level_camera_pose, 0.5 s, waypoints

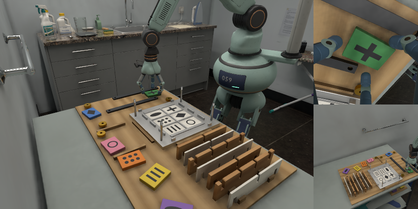R -28 407 940, 1 100 0, 91 -1 42, 75, tips 0 -46 146, 40 23 146, -40 23 146. Base. Camera 446, 0 46 89, 100 1 0
R493602485501600500591499542075t500500500i500500500m500500500 B500500500

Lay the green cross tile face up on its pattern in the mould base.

R493605485500600500591500542076i501500500m499500500
